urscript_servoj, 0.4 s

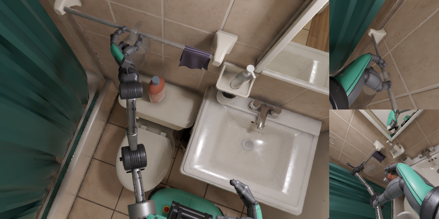R joints 109 39 -31 141 -105 84 -28, 289 25 1323, 13 99 -10, 98 -14 -14, 96, tips 15 -12 123, 21 106 124, 4 106 125, -13 107 122, -28 104 102. L joints 97 31 -8 65 2 -76 97, 703 495 1345, 96 -13 -23, -11 -99 11, 51, tips 15 -16 124, 24 -78 126, 7 -87 125, -10 -41 65, -21 -39 58. Torso joints 191. Camera 301 235 2189, 22 7 -97, 33 -94 0
servoj([1.9002, 0.6775, -0.5358, 2.4608, -1.8352, 1.4593, -0.4831]) # right
rq_move(0) # right
set_thumb([0.015, -0.012, 0.123]) # right
set_index([0.021, 0.106, 0.124]) # right
set_middle([0.004, 0.106, 0.125]) # right
set_ring([-0.013, 0.107, 0.122]) # right
set_little([-0.028, 0.104, 0.102]) # right
servoj([1.6982, 0.5367, -0.1476, 1.1334, 0.0413, -1.3290, 1.6863]) # left
rq_move(118) # left
set_thumb([0.015, -0.016, 0.124]) # left
set_index([0.024, -0.078, 0.126]) # left
set_middle([0.007, -0.087, 0.125]) # left
set_ring([-0.010, -0.041, 0.065]) # left
set_little([-0.021, -0.039, 0.058]) # left
set_torso([0.191])

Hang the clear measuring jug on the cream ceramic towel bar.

servoj([1.8994, 0.6768, -0.5382, 2.4614, -1.8373, 1.4584, -0.4825]) # right
servoj([1.6572, 0.5975, -0.0992, 1.3432, 0.0931, -1.4989, 1.6537]) # left
rq_move(130) # left
set_middle([0.007, -0.079, 0.126]) # left
set_ring([-0.010, -0.040, 0.066]) # left
set_little([-0.021, -0.039, 0.060]) # left
